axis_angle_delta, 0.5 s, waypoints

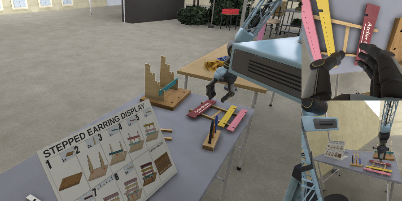R 629 -170 106, 15 11 -98, 85 50 18, 39, tips 0 -32 176, 30 30 178, 0 30 178, -30 30 178. Base. Camera -296 690 662, 81 -39 -44, -43 -90 1

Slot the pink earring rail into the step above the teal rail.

position: -13.0 -4.1 -3.4; rotation: -0.55 0.83 -0.12 14.8; gripper: 3.9; thumb: 0.0 0.0 0.0; index: 0.0 0.0 0.0; middle: 0.0 0.0 0.0; ring: 0.0 0.0 0.0
base: 0.0 0.0 0.0
